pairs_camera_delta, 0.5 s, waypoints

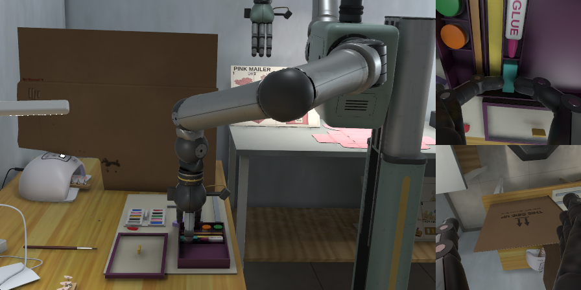R 139 -313 1649, -3 96 26, -2 26 -96, 126, tips 0 -75 145, 23 74 147, 0 74 147, -23 74 147. L -71 226 1222, -5 95 30, 6 30 -95, 10, tips 0 15 128, 23 -91 137, 0 -12 130, -23 -91 138. Base. Camera 565, 3 -96 -27

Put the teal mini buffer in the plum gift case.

R: position x=+0 y=+0 z=+0 | L: position x=+2 y=+1 z=+0 rotation rx=-0.1 ry=+0.1 rz=+0.0 grip=-4 thumb thumb_x=+0 thumb_y=-1 thumb_z=-1 index index_x=+0 index_y=-1 index_z=+0 middle middle_x=+0 middle_y=+2 middle_z=-1 ring ring_x=+0 ring_y=+0 ring_z=+0 | base forward=+0 left=+0 turn_left=+0.0
